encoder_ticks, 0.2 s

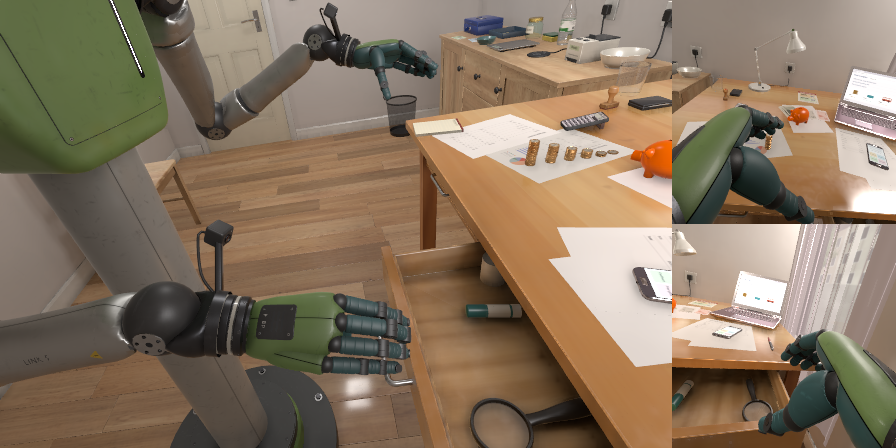R joints -18 13 -12 118 6 -24 31, 470 -128 230, 53 43 -73, 84 -16 51, 75, tips 15 2 126, 21 91 126, 4 93 126, -12 95 122, -28 95 107. L joints -18 25 33 126 49 -50 38, 464 404 375, 61 -49 -63, -76 -60 -26, 96, tips 15 12 123, 21 -106 124, 4 -106 125, -13 -107 122, -28 -104 102. Camera 551 -385 570, -30 77 -56, 95 27 -14
1845,2194,1916,3394,2111,1776,2399,75,15,2,126,21,91,126,4,93,126,-12,95,122,-28,95,107,1847,2335,2422,3479,2610,1482,2480,96,15,12,123,21,-106,124,4,-106,125,-13,-107,122,-28,-104,102

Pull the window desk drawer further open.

1834,2174,1860,3354,2059,1804,2353,76,15,-9,124,21,87,126,4,88,126,-12,90,122,-27,87,109,1847,2335,2422,3479,2610,1482,2480,96,15,12,123,21,-106,124,4,-106,125,-13,-107,122,-28,-104,102
